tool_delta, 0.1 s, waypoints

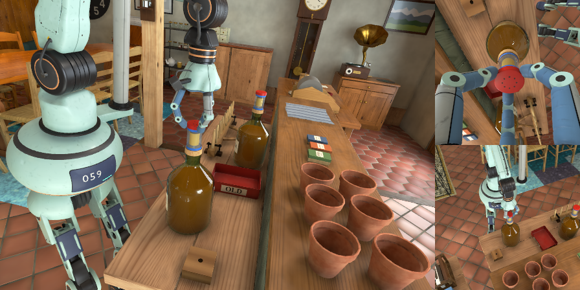R -25 242 574, -1 100 1, -50 -1 87, 36, tips 0 -23 145, 24 14 146, -23 14 146. Base. Camera 1318, 5 46 89, 99 -11 0

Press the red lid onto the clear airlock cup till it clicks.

R500500487501500500527t500478500i516509500m483509500 B500500500
